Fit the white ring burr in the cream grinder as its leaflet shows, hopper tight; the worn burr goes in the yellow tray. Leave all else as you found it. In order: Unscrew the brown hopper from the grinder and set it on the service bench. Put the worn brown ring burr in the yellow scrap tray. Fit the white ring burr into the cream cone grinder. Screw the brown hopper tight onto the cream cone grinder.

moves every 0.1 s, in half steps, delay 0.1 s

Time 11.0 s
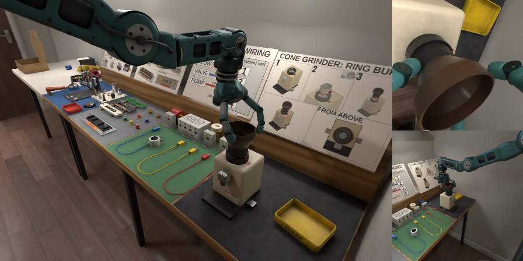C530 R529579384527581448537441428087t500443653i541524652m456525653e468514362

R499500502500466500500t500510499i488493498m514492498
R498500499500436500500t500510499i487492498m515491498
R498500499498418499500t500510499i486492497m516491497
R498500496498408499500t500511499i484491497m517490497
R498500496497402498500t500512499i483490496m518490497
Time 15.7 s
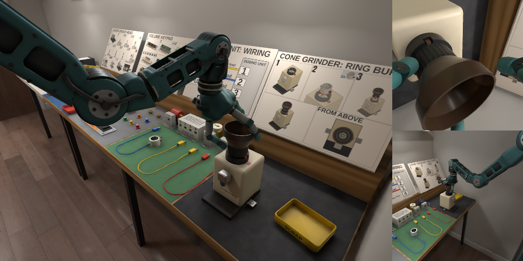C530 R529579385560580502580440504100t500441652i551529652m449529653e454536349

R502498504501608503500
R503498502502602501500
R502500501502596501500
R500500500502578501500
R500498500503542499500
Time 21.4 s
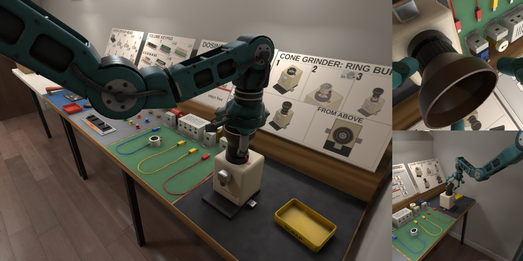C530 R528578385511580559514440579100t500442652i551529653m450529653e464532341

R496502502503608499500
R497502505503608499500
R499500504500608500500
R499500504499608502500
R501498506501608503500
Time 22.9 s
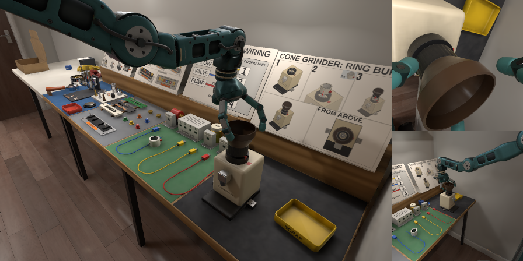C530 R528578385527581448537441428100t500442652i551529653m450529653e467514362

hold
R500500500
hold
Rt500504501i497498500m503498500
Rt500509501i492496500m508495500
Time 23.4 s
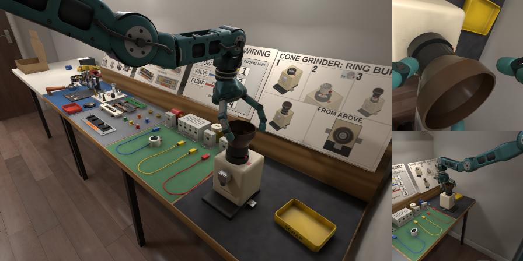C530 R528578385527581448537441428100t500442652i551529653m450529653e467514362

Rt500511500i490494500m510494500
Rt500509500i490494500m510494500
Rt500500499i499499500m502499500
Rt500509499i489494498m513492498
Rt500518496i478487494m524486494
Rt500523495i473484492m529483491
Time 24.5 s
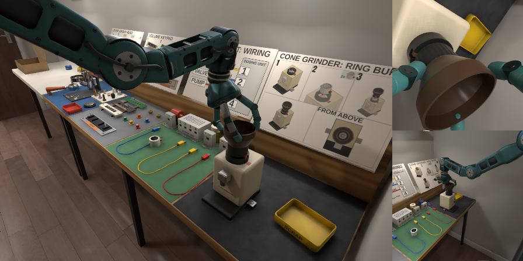C530 R528578385545581463563442448080t500451652i541524652m457525652e462524358

R498500496496404495500
R498500496497404493500
R499500494499404494500
R502500494499404494500
R502500494501406496500
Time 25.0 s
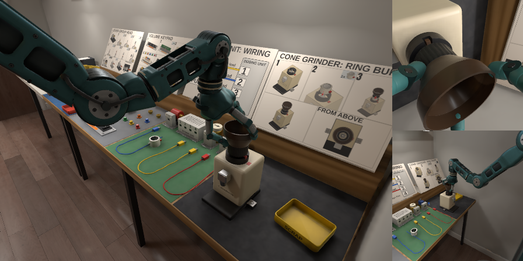C530 R528578385559580513578440516081t500451652i541524652m457525652e454537347

R503500495501406496500
R503498495501404496500
R505498496501402498500
R507498497501404498500
R507498497499404497500
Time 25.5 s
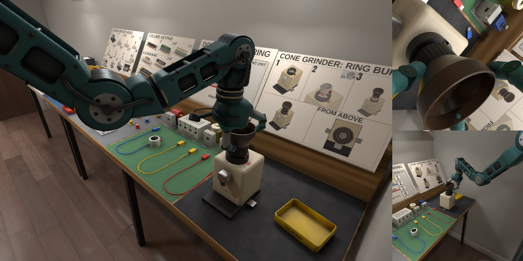C530 R528578385526580554537440571081t500451652i542524652m458524652e459536341

R507496500499404497500
R507496500498404499500m527483492
R507496500501404498500t500521496m527483492
R507494500501416498500m527483492
R504492501501452498500m527483492
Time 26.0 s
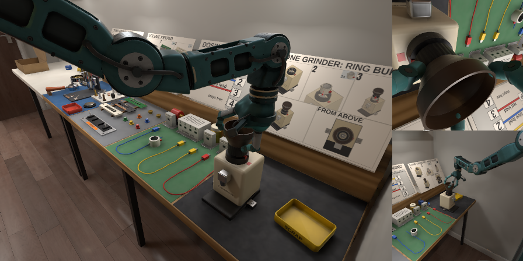C530 R528578385476581554468441574080t500451652i541524652m458524652e473521343

R502492501m527483492
Rm527483492
R499496502500500500500m527482492
Rm527482492
R500500500m527482492
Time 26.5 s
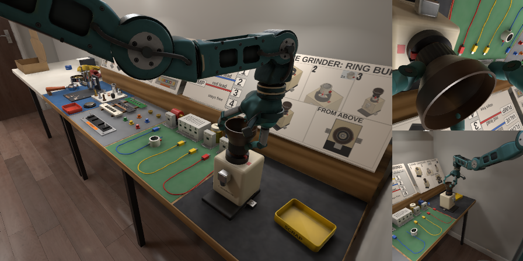C530 R528577385469581550458441569080t500451652i541524652m458524652e477515344

R500492500m527482492
R500468500m527482492
R494450501m527482492
R481456507500502500500m527482492
R460474516501504498500m527482492
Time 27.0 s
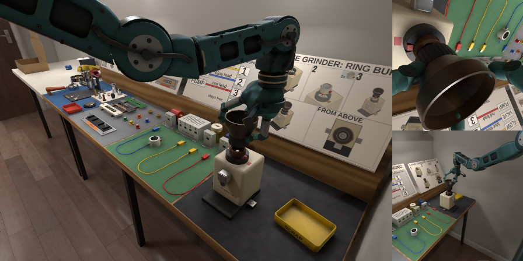C530 R527569385470581550459441569080t500451652i541524652m458524652e476515344

R435494528502506494500m527482492
R414508538504510491500m527482492
R405516540507512490500m527482492
R406522538507514493500m527482492
R417538533506518499500m527482492
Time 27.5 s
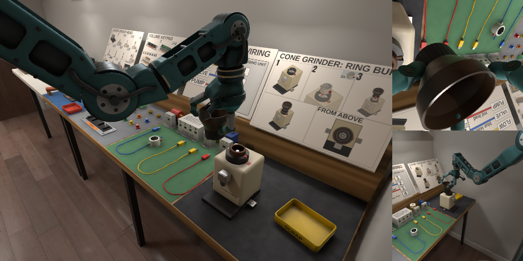C530 R508570394481581555460442571080t500451652i541524652m458524652e460534345

R431560530501524506500m527482492
R451580522498528511500m527481492
R467590516497530512500m527481492
R476598510496532509500m526481492
R481598507496534507500m526481491
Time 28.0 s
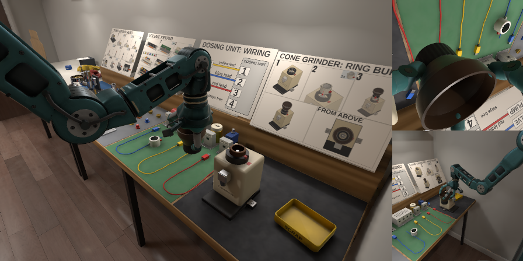C530 R493589401490581558483441579080t500451652i541524652m458524652e444544343

R482598505498532503500m526481491
R481598507500532500500m526481492
R481598507500532500500i475484492m526481492
R482588505500528500500i475484492m526481492
R492558502500518500500m526481492
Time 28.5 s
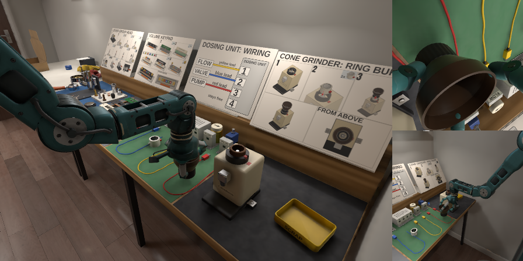C530 R489616402505581558509442581080t500451652i541524652m458524652e438547342

R497528501i475484493m526481492
R500508500m526481492
Rm526481492
Rm526481492
Ri475484493m526481492
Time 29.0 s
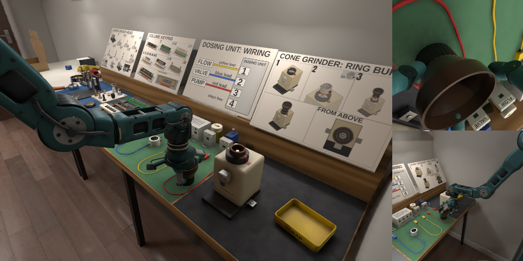C530 R488622403509581558513442580080t500451652i541524652m458524652e437548342

Rt500514498i483490496m517487496
R501502498500498500500t500503500i496497500m504497500
Rt500499500i501500500m499500500
R503502499500498500500t500499500i501500500
R502502501t500498500i501501500m499501500
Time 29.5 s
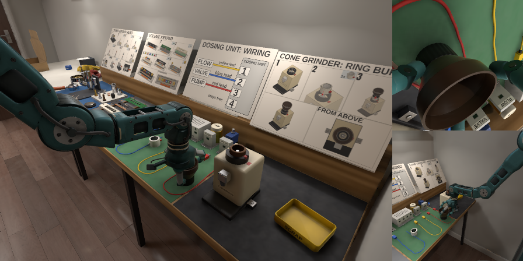C530 R488622403508581558512442581084t500450652i543525652m456526652e437547342

R502500501500498500500t500497500i501501500m499501500
Rt500493500i506503500m494503500
R500500500500498500500t500488500i512507500m490506500
R500498500500498500500t500491500i510506500
R499494497i506503500
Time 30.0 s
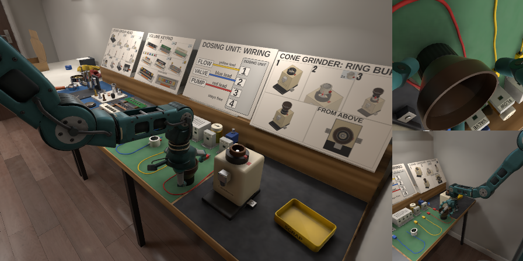C530 R488622403507582557511442581103t500440652i552530653m449530652e438547343

R498484492t500499501m498501500
R496466478
R495446468503502499500
R494432462508512498500
R494428462516528501500
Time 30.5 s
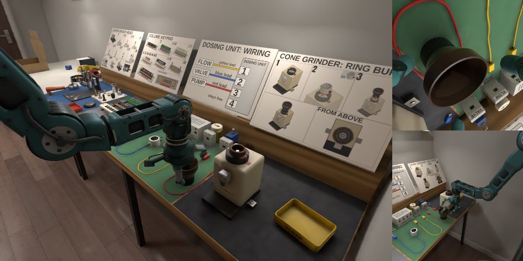C530 R488613398508581558512441580109t500437653i555532653m445531652e434550338

R494432469527548504500
R496436478536562508500
R497438479539566514500
R499438477538568519500
R498444474536566525500
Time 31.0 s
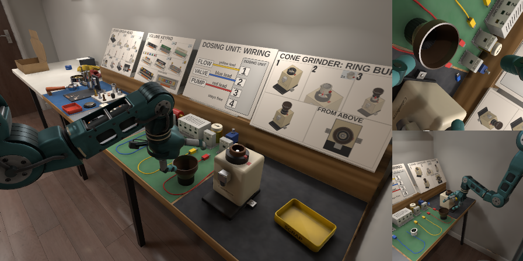C530 R487595390535565567548426546109t500437653i555532653m445531652e422555326

R498450467536566529500
R500456461534564532500
R500462457532564534500
R501468452530564537500
R500474447529562539500
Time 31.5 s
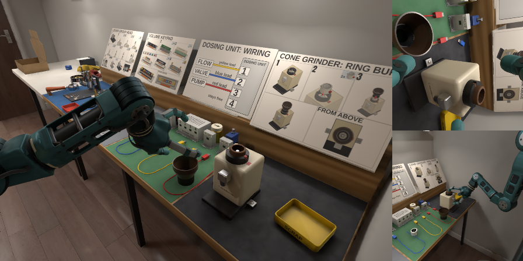C530 R488582380557559557578440484109t500437653i555532653m445531652e412556319

R502478443530560542500
R503480442530558545500
R503478442530558545500
R503480442530556545500
R503480442532554546500
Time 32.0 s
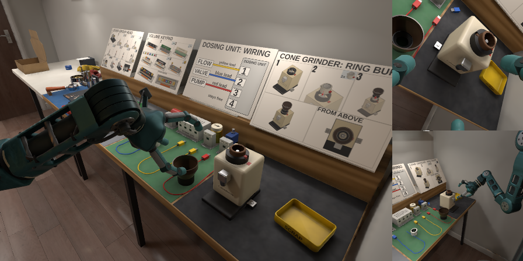C530 R488576364558569542570484430109t500437653i555532653m445531652e406556317

R503480442533552547500
R504478440535550548500
R504482447531544543500
R503492471518526524500
hold
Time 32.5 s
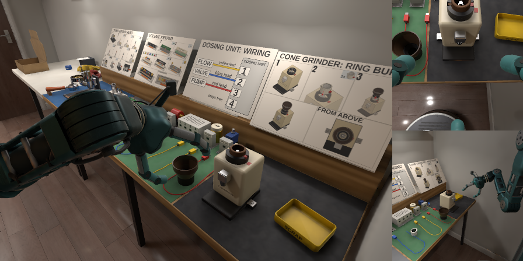C530 R489571350546579542531530410109t500437653i555532653m445531652e407556318

R500500500
R499500502500500500500
hold
R500500500
B502500500
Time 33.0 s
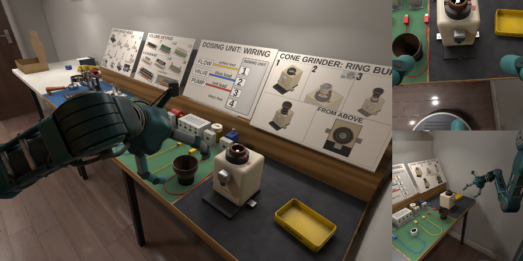C530 R489571349545579542529531409109t500437653i555532653m445531652e407556318

B510500500
B523500500
B537500500
B549500500
B557500501
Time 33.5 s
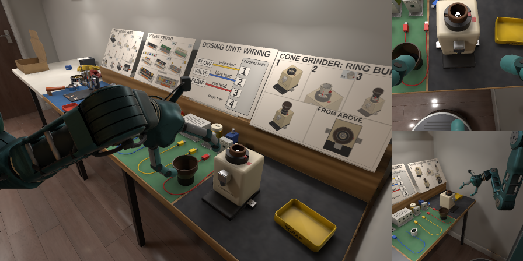C530 R496571356546578542529531410109t500437653i555532653m445531652e414556324

B560500501
B560500501
B555500500
B548500500
B536500500
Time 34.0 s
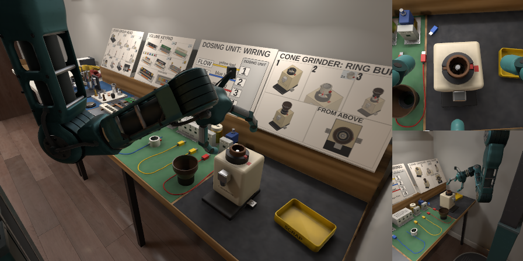C530 R520571378545579542529531409109t500437653i555532653m445531652e437556345

B522500500
hold
hold
hold
hold
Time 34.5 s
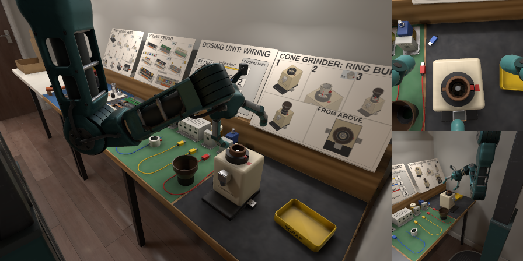C530 R526571383545579542529531409109t500437653i555532653m445531652e444556352

hold
hold
hold
hold
hold
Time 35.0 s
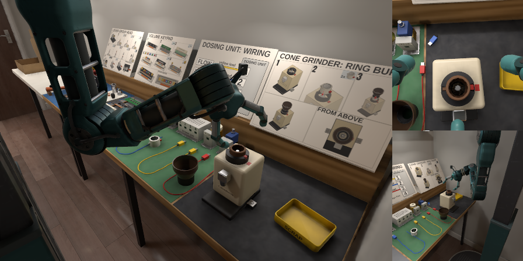C530 R526571383545579542529531409109t500437653i555532653m445531652e444556352

R500508500494512513500t500505500i497498500m504498500
R504518505488524525500t500511500i492495500m509495500
R507522507487530530500t500512500i490494500m511494500
R507522507487530530500i490494500m511494500
R504522505487530530500i490494500m511494500
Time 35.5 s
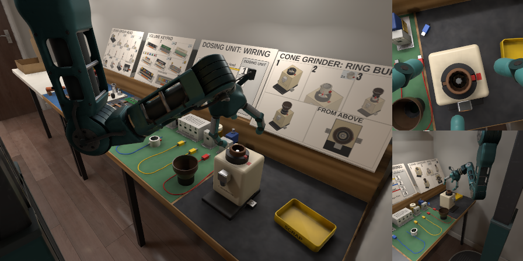C530 R526575384536589528508527404089t500448653i547527652m454526652e446556351

R505522503485528529500t500503500i490494500m509495500
R505522503485528529500t500506500i496497500m504498500
R507522505487530530500t500505500i496497500m504498500
R507524505487530530500t500505500
R505524506488528528500t500505500m502499500
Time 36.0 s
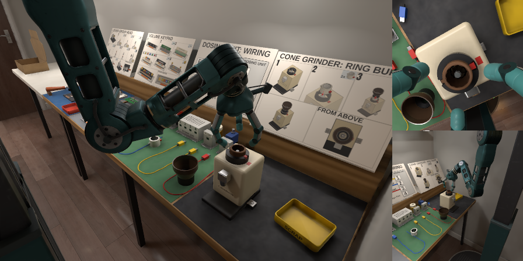C530 R527582384515599508476512404070t500455653i537521653m464521652e455556353

R502528504490522522500t500506499i494496499m506497499
R502530501493514514500t500502500i499499500m501500500
R500530500495508507500t500501500
R500526500499502502500
R500516500
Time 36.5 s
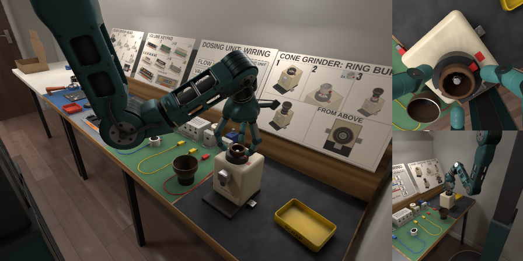C530 R528590385500600500460500408062t500460653i534520652m466519652e460555355

hold
R500500500500500500500
hold
Rt500503500i497499500m502499500
R502500501t500509500i493496500m507496500
Rt500512500i489494500m510494500
R503502499t500513500i489494500m510494500
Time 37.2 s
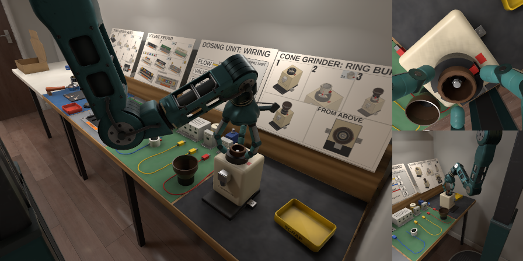C530 R528591385500600500461500408057t500463653i532518653m468519652e460555355

R503500499t500502499i498499499m502499499
Rt500506497i493496497m507496497
R500496500t500512495i485492493m515491493
R500476500t500516494i480489491m519489491
R500454500
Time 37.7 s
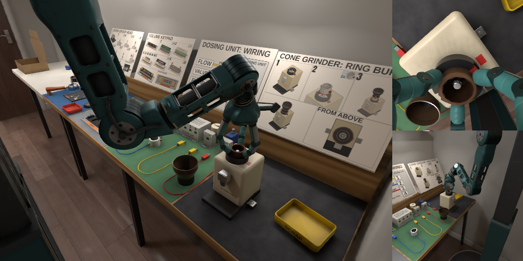C530 R528591385500600500461500408041t500471652i525514652m475515652e460555355

R500444500
R505446496500502500500
R533464476500514500500
R564486456500528500500
R580496446499534502500
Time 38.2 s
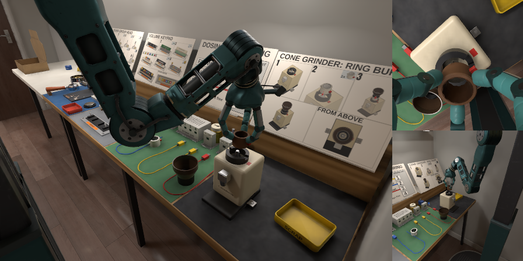C530 R531579383501600500457501410040t500472652i524514652m475514651e466554356

R584498444499534502500
R582502444500534500500
R579508445501534498500
R573526450499534497500
R566546456498532499500
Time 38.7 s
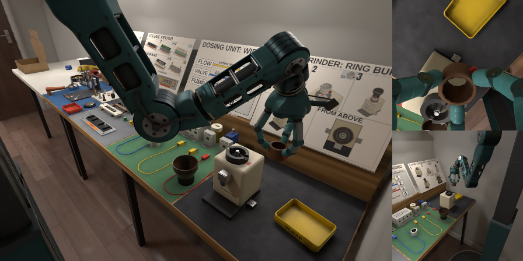C530 R552579368499600501431500428040t500472652i524514652m475514651e480549353

R551568464498526499500
R540582474499522497500
R528592480499518497500
R523594484499516497500
R519594486499516497500
